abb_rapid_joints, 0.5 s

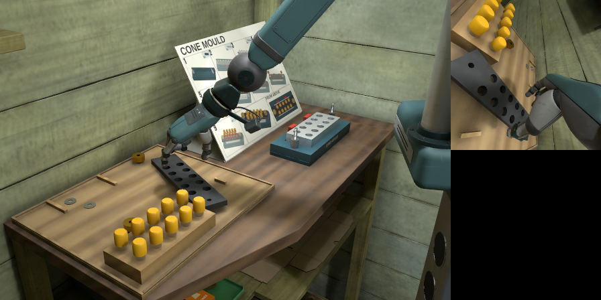R joints -93 44 99 -4 -35, 31 636 70, 34 19 -92, -51 86 -1, 50, tips 15 2 125, 15 91 125, 6 44 74. Torso joints 624. Base. Camera -807 411 515, 89 15 -44, 17 -99 1
MoveAbsJ [-93.3,43.6,98.6,-4.1,-35.2], vmax, fine, tool0;
g_MoveTo 49.9;
Set_thumb [15.0,2.3,124.6];
Set_index [15.0,90.9,125.3];
Set_middle [6.2,43.6,74.0];
Set_torso [623.7];
Set_base [0.0,0.0,0.0];

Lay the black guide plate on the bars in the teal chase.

MoveAbsJ [-94.8,43.3,102.8,-12.5,-44.5], vmax, fine, tool0;
g_MoveTo 50.3;
Set_thumb [15.0,2.0,124.5];
Set_index [15.1,91.1,125.3];
Set_middle [6.2,43.6,74.1];
Set_base [0.2,0.0,0.0];
